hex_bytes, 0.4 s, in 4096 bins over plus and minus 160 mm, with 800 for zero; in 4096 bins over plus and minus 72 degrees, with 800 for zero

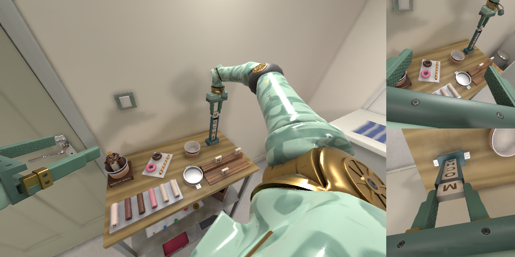R 131 371 666, 2 100 1, -90 2 -43, 38. L -239 176 175, 28 34 90, 96 -3 -28, 110. Base. Camera 615, 0 59 80, 100 0 0

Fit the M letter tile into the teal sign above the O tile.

7F97FD8A3800800800BD9800800800800800800000800800800
